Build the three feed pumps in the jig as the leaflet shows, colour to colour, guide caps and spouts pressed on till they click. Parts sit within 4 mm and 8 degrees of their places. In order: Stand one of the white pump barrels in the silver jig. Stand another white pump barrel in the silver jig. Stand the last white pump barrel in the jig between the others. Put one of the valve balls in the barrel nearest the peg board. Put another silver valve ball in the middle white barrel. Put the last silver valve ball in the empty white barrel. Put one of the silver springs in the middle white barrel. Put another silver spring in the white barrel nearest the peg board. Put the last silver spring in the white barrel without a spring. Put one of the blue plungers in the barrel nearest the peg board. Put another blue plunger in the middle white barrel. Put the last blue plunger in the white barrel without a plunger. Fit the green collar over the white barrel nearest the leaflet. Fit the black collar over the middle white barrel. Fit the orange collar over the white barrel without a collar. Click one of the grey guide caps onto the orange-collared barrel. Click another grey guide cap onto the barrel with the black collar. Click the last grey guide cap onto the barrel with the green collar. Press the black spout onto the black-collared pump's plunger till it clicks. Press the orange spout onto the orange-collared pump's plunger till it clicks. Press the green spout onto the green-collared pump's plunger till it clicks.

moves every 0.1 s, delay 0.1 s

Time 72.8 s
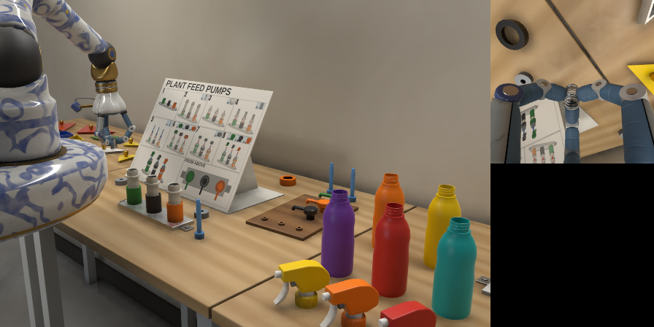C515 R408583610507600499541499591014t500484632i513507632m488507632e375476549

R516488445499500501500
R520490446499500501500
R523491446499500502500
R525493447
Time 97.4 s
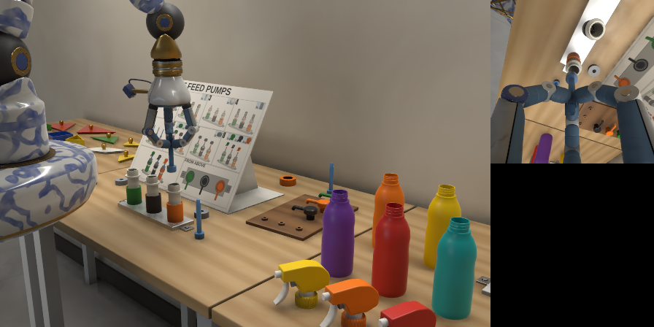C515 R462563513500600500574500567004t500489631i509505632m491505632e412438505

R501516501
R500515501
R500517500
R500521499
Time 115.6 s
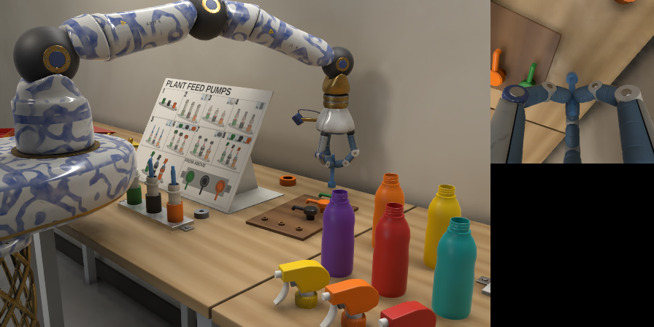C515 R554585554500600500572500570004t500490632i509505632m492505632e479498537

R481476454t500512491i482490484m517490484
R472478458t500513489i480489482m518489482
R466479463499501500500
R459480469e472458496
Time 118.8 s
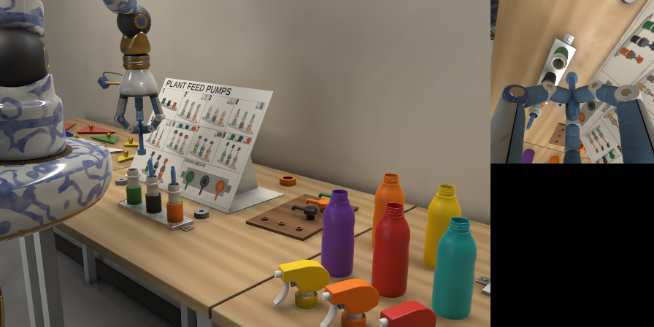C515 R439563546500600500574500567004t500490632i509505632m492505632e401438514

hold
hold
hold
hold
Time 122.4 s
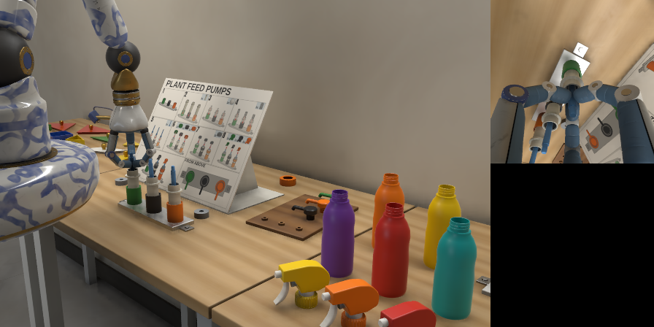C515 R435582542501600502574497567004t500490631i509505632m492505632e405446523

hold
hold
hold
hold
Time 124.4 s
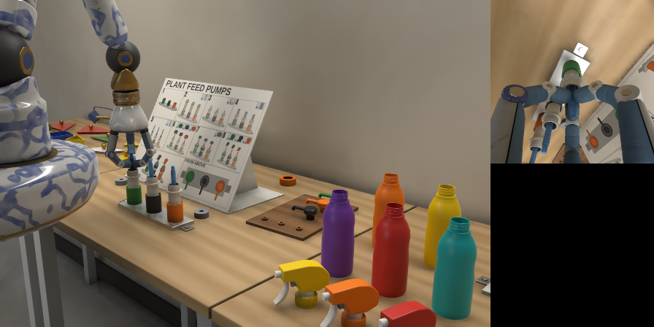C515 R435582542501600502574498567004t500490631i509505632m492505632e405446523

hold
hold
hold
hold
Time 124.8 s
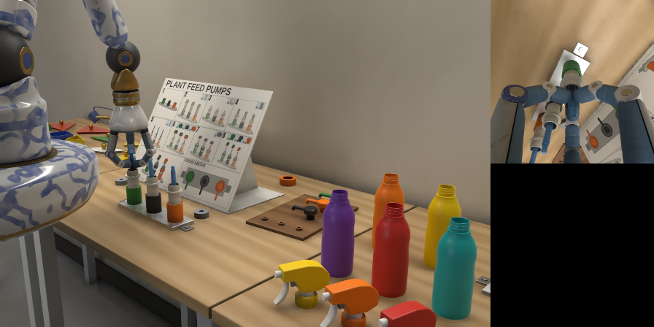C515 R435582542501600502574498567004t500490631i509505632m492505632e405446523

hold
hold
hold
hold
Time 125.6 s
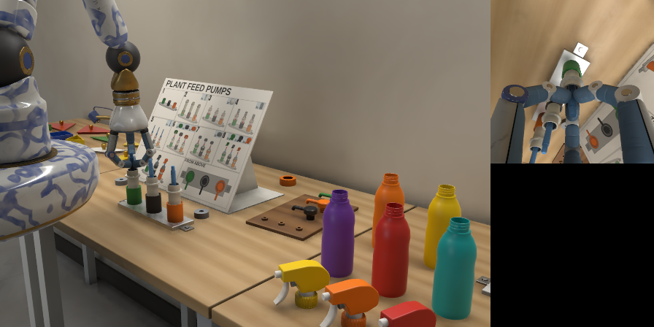C515 R435582542501600502574498567004t500490631i509505632m492505632e405446523

R500502500t501512492i482491485m517490485
R500500500t500506496i491495494m508495494
Rt500499500i499500500m501500500
R500500500i501500500m499500500
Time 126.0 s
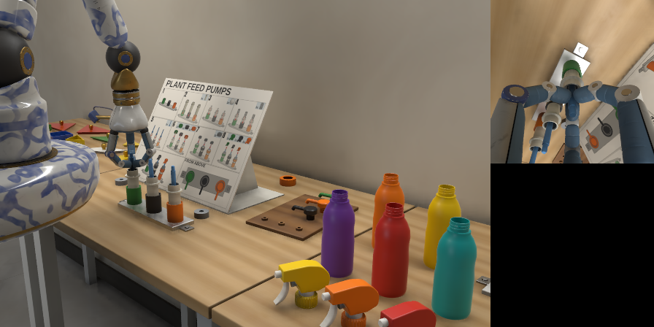C515 R435581542501600502574498567005t500490631i509505632m492505632e404446522

Rt500498500i501501500m498501500
R500499500t500498500i502501500m498501500
R500491500t500496500i503502500m497502500
R500482500t500490500i509506500m490505500
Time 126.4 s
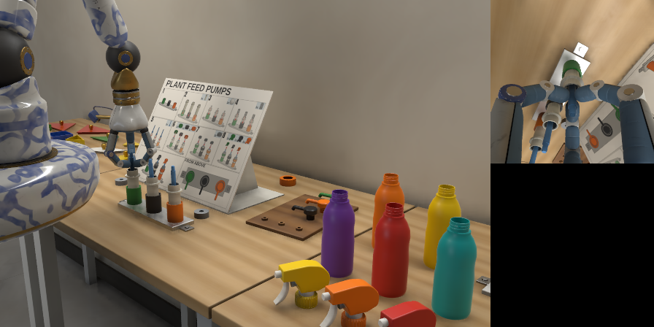C515 R435581542501600502574498567010t500487631i511506632m490506632e404445522

R498473501t500485501i513508500m487507500
R495468502t500483504i515509503m484509503
R483473507t500488504i512507504m488507504
R469483512499500500500t500493503
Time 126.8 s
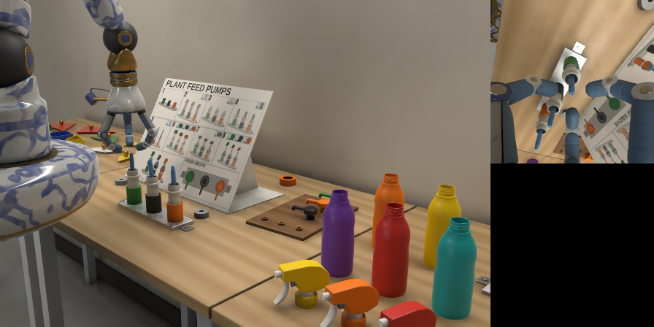C515 R434570543501600502575497567043t500470634i525515634m475514634e398440514

R457498516e474500498
R452512517499499501500e474507510
R451523517t500500499e477513520
R454530516t500500499
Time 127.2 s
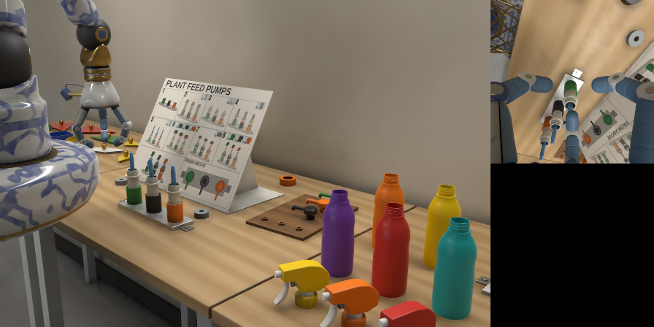C515 R418569549501600501574498567053t500465636i530518636m471517636e388440513

R455533515500499501500t500500501
R456534515t500500501
R456535515500499501500
R459535514
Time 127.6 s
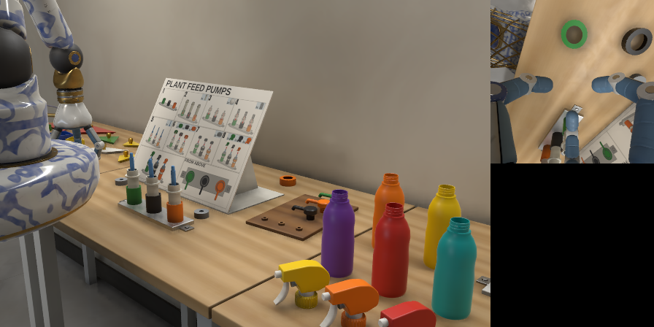C515 R397584557501600500573499568053t500465636i530518636m470517636e379448523

R467530511500500501500
R478524508
R489514504
hold
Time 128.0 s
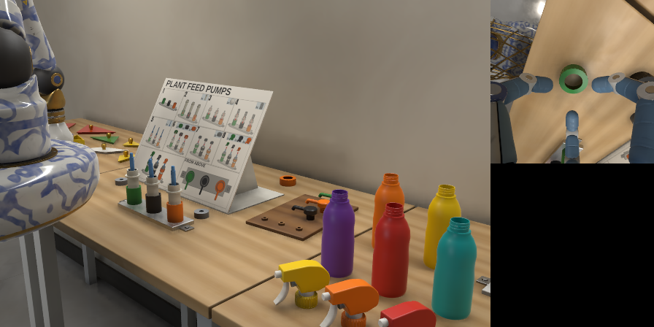C515 R385596561501600499573500568053t500465636i530518636m470517636e371458532

hold
hold
R500509501
R500518501
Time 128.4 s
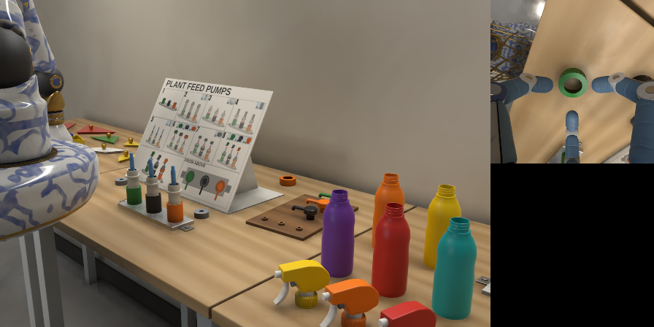C515 R385597561501600500573500568053t500465636i530518636m470517636e372458533

R501520501
R500516500
R500509500500500501500
R500503500
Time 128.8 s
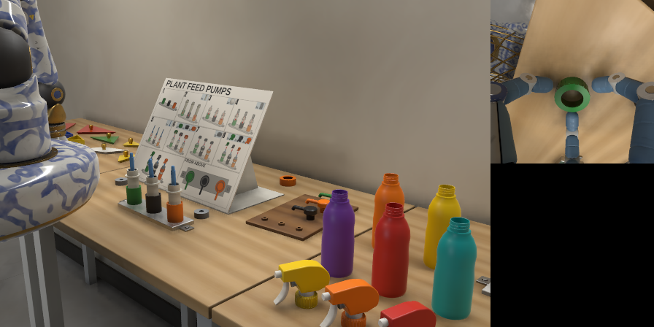C515 R385604562501600500573500568053t500465636i530518636m470517636e374464539

hold
hold
Rt500502498i498498497m502499497
Rt500505497i496497497m504498497
Rt500505497i496498497
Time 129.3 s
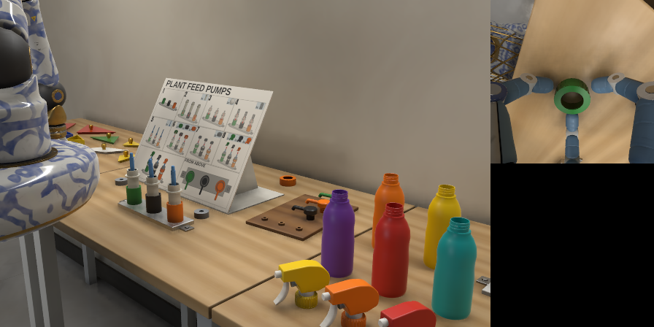C515 R385604562500600500573500568050t500467635i529517634m472516634e375464540

Rt500503498i496498499m503498499
Ri497498499m503498499
Rt500501500
hold
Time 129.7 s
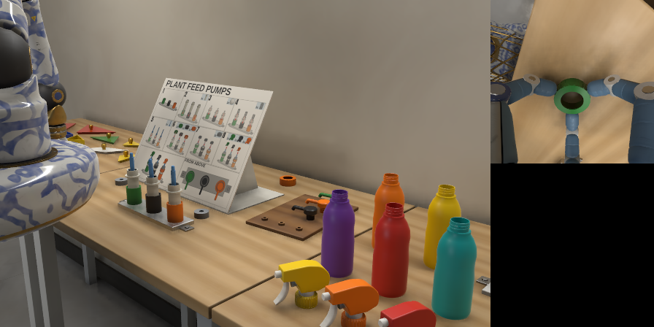C515 R385604562500600500573500568042t500470633i525514633m475514633e375464540

Rt500502500i499500500
Rt500508497i492496496m508495496
Rt500513494i485491491m515491491
R501498500i485491491m515492491
R503489499t500508497i490494495m510494495
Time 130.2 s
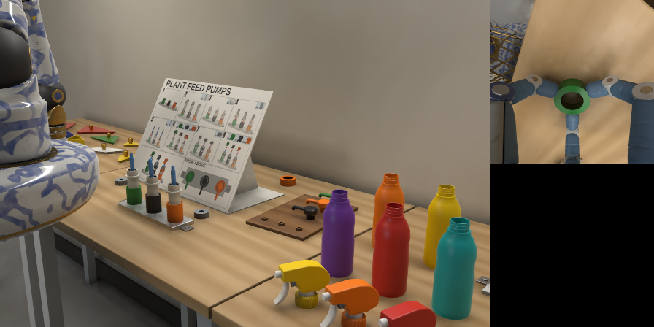C515 R385604562500600500573500568036t500474632i523513631m477513632e375464540

R508479497t500506498i492496497m507496497
R519470493500499500500t500504498i495498498m505497498
R530464490500498500500t500503499i496498499m503498499
R537463488500498499500t500502499i497499499m502498499e513472474
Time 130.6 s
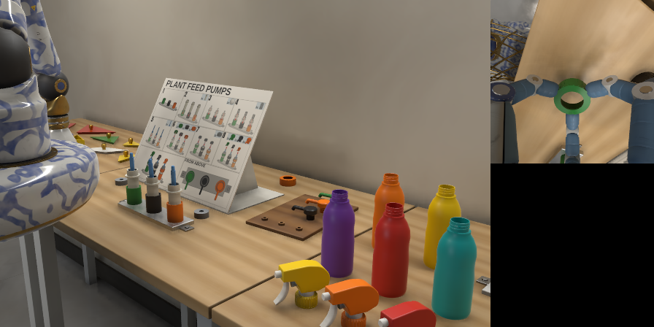C515 R389597560500600500573500569037t500473633i523513632m477513632e377458534

R540463487500498499500t500501499i498499499m501499499e513475473
R540463486i499499499
R542464485499498500500t500501499
R543466484499498499500i499500500m501499500
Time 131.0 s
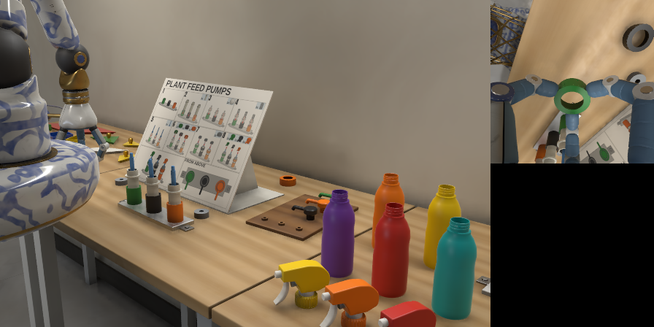C515 R402583555500600501571500571038t500473633i523514632m476514632e384446523

R544469484499498499500
R547476483499498499500i498499499m502499499
R548485483499498499500
R540496486
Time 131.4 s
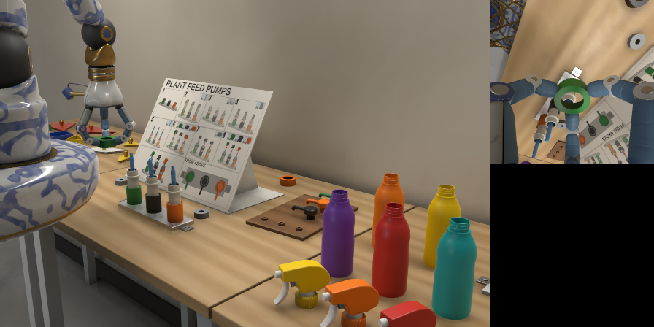C515 R422568547499600500569500573039t500473632i524514633m476514633e392439512

R528504490t500502499i497498499m503498499
R515505495
hold
hold
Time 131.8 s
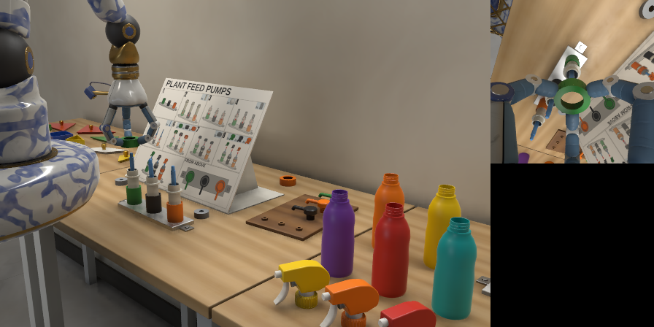C515 R435568542500600500568500574038t500473632i524514632m477514632e398439512

hold
R498512500501500500500m502499499
R497525500i498499499
R499533500501500501500e514516526
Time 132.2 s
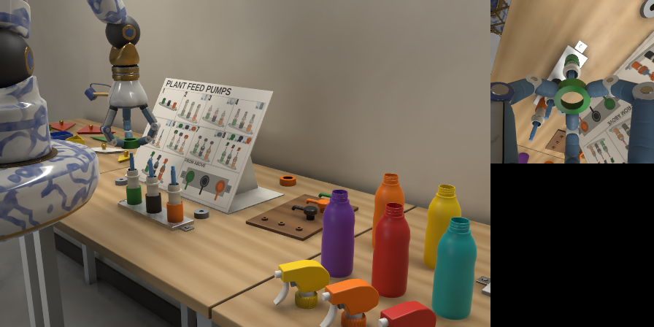C515 R435570542500600500568500574038t500473632i523514632m477514632e399440514

R502534499
R502528498t500501500
R501519499
R500515500
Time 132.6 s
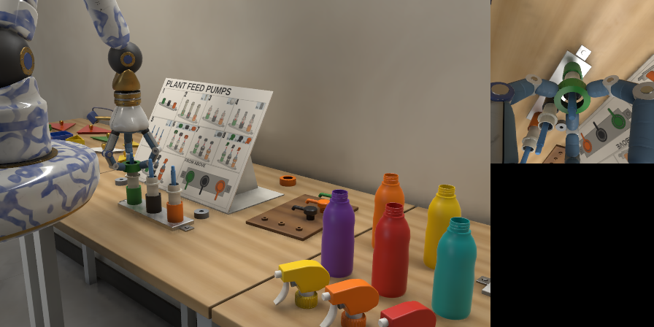C515 R435583542499600501568500574038t500473632i524514632m477514632e406447524

R500513500
R500508500
hold
R500500500
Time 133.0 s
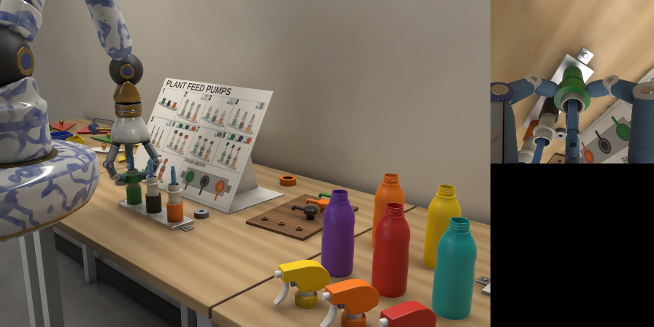C515 R435589542499600501568500574039t500472633i524514632m477514632e410450527

hold
hold
R500499500t500501500i499500500m501500500
Rt500499500i501500500m499500500
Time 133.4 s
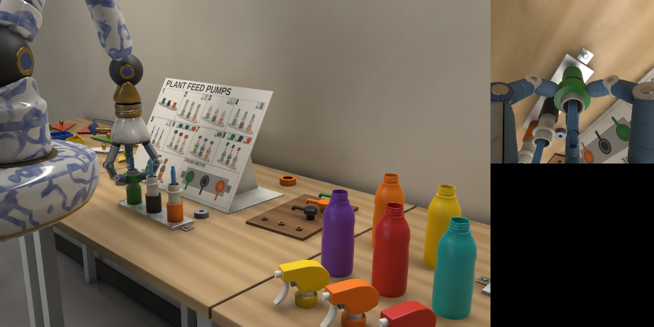C515 R435589542499600501568500574039t500472633i524514632m477514632e410450527

R500499500t500498500i501501500m499501500
R500498500t500498500i502501500m498501500
R500490500t500497500i502501500m498501500
R500481500t500496502i505503503m495503503
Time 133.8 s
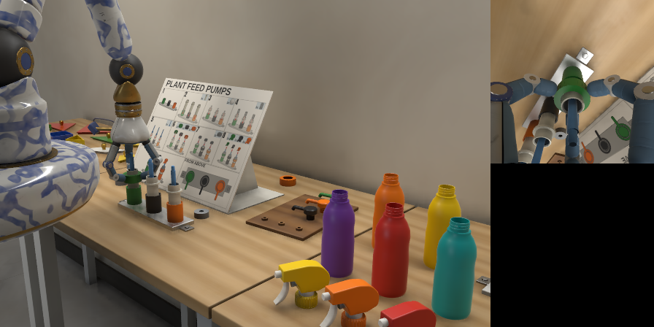C515 R435588542499600501568500574042t500471633i525514633m475515632e410450527

R500468500t500496502
R500459500m496502503
R498462504
R496473510i501500501
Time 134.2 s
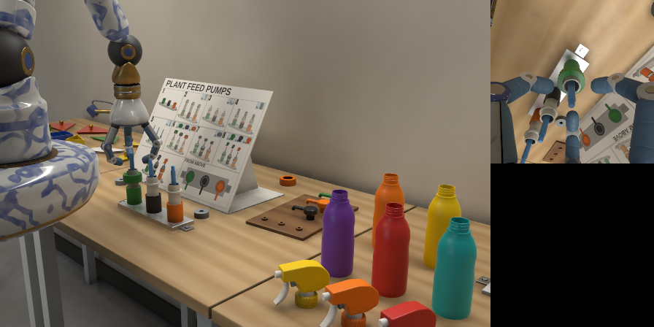C515 R435576542499600502568499574052t500466635i529517635m471517635e402443518

R489488525499501500500
R481501537499502500500e481510519
R472514541499502500500t500499501e479517529
R467522539500502500500
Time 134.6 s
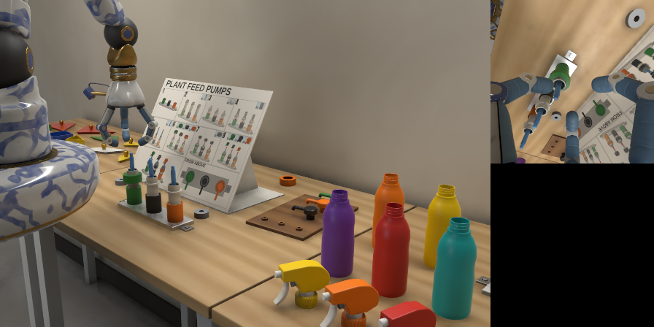C515 R431569552499600501569500573053t500466635i530517636m470517636e395442518

R464526535500503500500t500499501
R462528533501503500500
R461528532501503500500
R461527533
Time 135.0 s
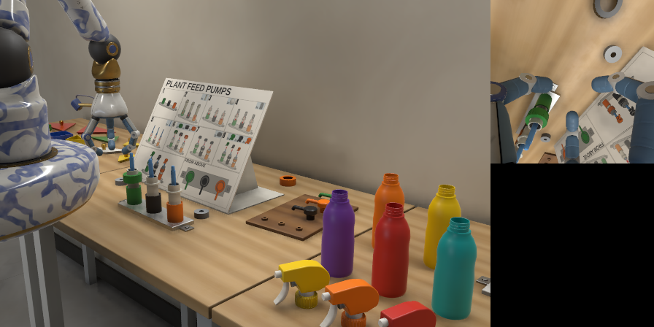C515 R416580567500600499572500570054t500465636i530517636m470517636e386452530

R462526534501502500500
R464525533501502501500e476530519
R472523527501502501500e481527516
R481520518e489521512
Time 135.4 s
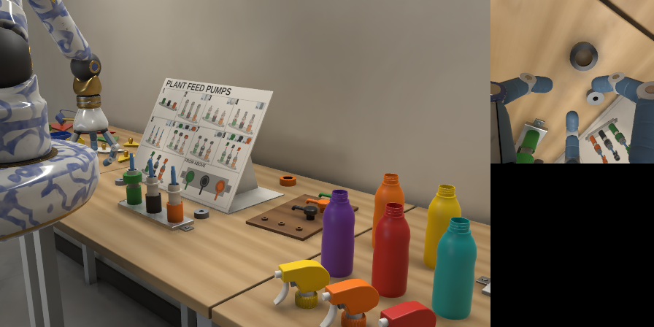C515 R401591582500600499574500568054t500465636i530517636m470517636e376464539

R491512509501501500500e497511507
Re500503502
hold
R500499500
